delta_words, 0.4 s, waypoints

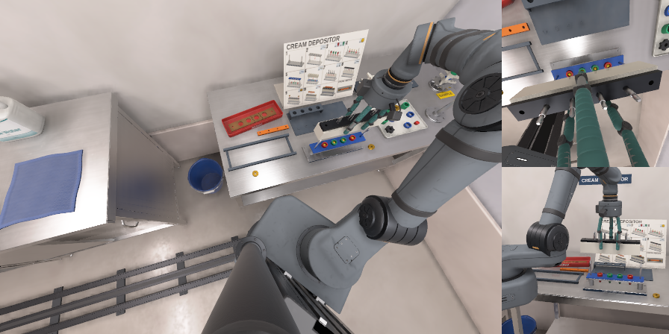R 395 544 388, 0 100 -1, 69 1 72, 71. Base. Camera 765, 0 93 36, 100 0 0

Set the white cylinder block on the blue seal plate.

R right 24 down 21 away 2 tipaway 1 cw 1 close 13 B500500500
